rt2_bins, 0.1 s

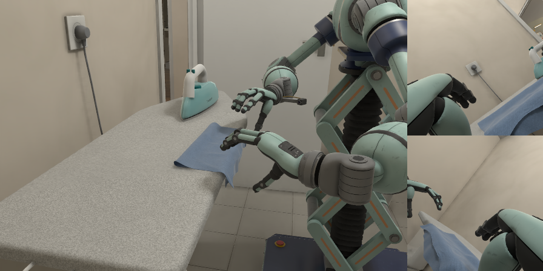R 372 348 909, 34 66 -67, 30 60 74, 96, tips 15 -12 123, 21 104 125, 4 106 125, -12 107 122. L 343 659 910, 71 -33 -62, -57 25 -78, 88, tips 15 5 124, 21 -98 125, 4 -99 125, -13 -99 121. Camera 264 1332 1214, 22 -91 -34, -97 -24 0

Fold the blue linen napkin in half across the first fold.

0 128 126 124 128 128 128 0 128 128 128 128 128 128 128 128 128 128 128 128 127 125 138 129 133 129 21 128 128 128 128 128 128 128 128 128 128 128 128
